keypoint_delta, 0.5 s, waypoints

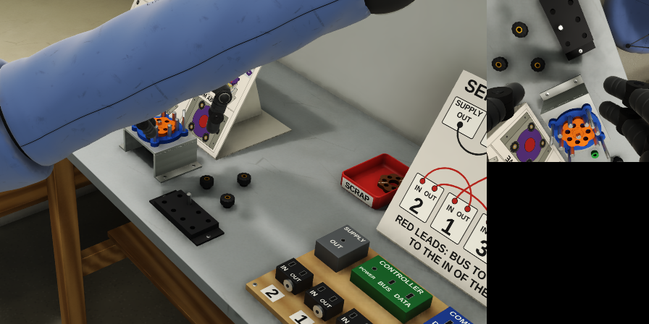R -73 699 1135, -4 100 -2, -99 -4 -15, 85, tips 0 -59 177, 15 48 178, -15 47 178. Camera 832, 3 56 83, 100 -5 0

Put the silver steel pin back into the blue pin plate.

R529533438431499447555499576t500520500i500476500m500476500
